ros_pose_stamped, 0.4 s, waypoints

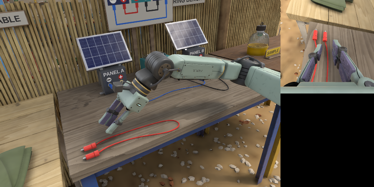R 625 356 72, 15 71 -69, 97 2 23, 28. Base. Camera 142 442 412, 82 -35 -45, -44 -90 -10
pose: {position: {x: 0.6250, y: 0.3560, z: 0.0719}, orientation: {x: -0.611, y: -0.686, z: -0.344, w: 0.195}}
gripper: {position: 0.0281}
base: {forward: 0.0000, left: 0.0000, turn_left: 0.000}

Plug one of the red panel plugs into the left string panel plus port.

pose: {position: {x: 0.6240, y: 0.4059, z: 0.0325}, orientation: {x: -0.628, y: -0.671, z: -0.345, w: 0.190}}
base: {forward: -0.0001, left: 0.0000, turn_left: 0.000}
